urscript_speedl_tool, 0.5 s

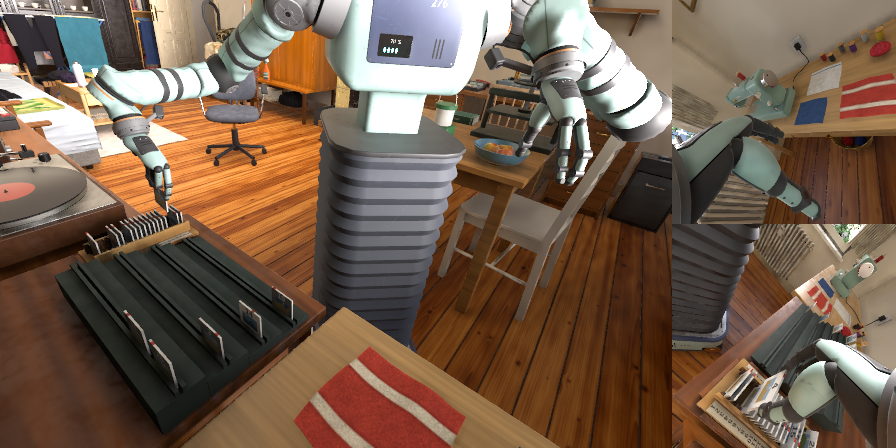R -355 339 648, -13 99 10, 76 16 -63, 31, tips 13 10 105, 13 68 105, 5 38 52. L 312 157 462, 0 100 0, -13 0 99, 81, tips 13 10 103, 18 -89 104, 3 -90 105. Base. Camera 1217, 4 52 85, 100 -7 0

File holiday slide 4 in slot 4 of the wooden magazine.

speedl(in_tool([0.000, 0.008, 0.050, 0.00, -0.02, 0.00]), a=5) # right
rq_move(206) # right
set_thumb([0.000, 0.000, 0.000]) # right
set_index([0.000, 0.000, 0.000]) # right
set_middle([0.000, 0.000, 0.000]) # right
speedl(in_tool([0.000, 0.000, 0.000, 0.00, 0.00, 0.00]), a=5) # left
rq_move(0) # left
set_thumb([0.000, 0.000, 0.000]) # left
set_index([0.000, 0.000, 0.000]) # left
set_middle([0.000, 0.000, 0.000]) # left
set_base([0.000, 0.000, 0.000])
